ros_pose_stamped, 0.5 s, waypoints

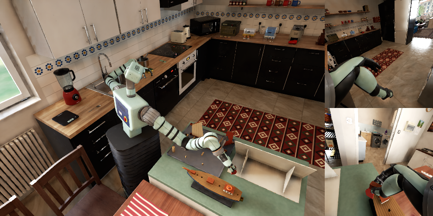R 233 -792 227, 49 -24 -84, -45 -90 0, 9, tips 13 28 105, 18 50 106, 3 49 106. L 402 401 299, 0 -57 -82, -100 0 0, 62, tips 13 -2 105, 20 -77 106, 5 -77 106. Base. Camera -430 -1172 1164, 42 69 -58, 82 -56 -7
right_pose: {position: {x: 0.2330, y: -0.7917, z: 0.2267}, orientation: {x: 0.934, y: -0.220, z: 0.275, w: 0.064}}
right_gripper: {position: 0.0090}
right_thumb: {thumb_x: 0.0127, thumb_y: 0.0278, thumb_z: 0.1050}
right_index: {index_x: 0.0184, index_y: 0.0503, index_z: 0.1062}
right_middle: {middle_x: 0.0035, middle_y: 0.0486, middle_z: 0.1056}
left_pose: {position: {x: 0.4024, y: 0.4014, z: 0.2993}, orientation: {x: 0.673, y: -0.676, z: 0.213, w: 0.210}}
left_gripper: {position: 0.0622}
left_thumb: {thumb_x: 0.0129, thumb_y: -0.0020, thumb_z: 0.1046}
left_index: {index_x: 0.0196, index_y: -0.0769, index_z: 0.1057}
left_middle: {middle_x: 0.0051, middle_y: -0.0768, middle_z: 0.1055}
base: {forward: 0.0000, left: 0.0000, turn_left: 0.000}

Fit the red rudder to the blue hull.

right_pose: {position: {x: 0.2178, y: -0.9026, z: 0.2049}, orientation: {x: 0.828, y: -0.469, z: 0.259, w: 0.162}}
right_gripper: {position: 0.0000}
right_thumb: {thumb_x: 0.0121, thumb_y: 0.0425, thumb_z: 0.1002}
right_index: {index_x: 0.0179, index_y: 0.0443, index_z: 0.1044}
right_middle: {middle_x: 0.0040, middle_y: 0.0390, middle_z: 0.1008}
left_pose: {position: {x: 0.4027, y: 0.4010, z: 0.2988}, orientation: {x: 0.673, y: -0.676, z: 0.213, w: 0.210}}
left_gripper: {position: 0.0625}
left_thumb: {thumb_x: 0.0130, thumb_y: -0.0015, thumb_z: 0.1050}
left_index: {index_x: 0.0195, index_y: -0.0770, index_z: 0.1057}
left_middle: {middle_x: 0.0050, middle_y: -0.0769, middle_z: 0.1055}
base: {forward: 0.0000, left: -0.0002, turn_left: 0.001}
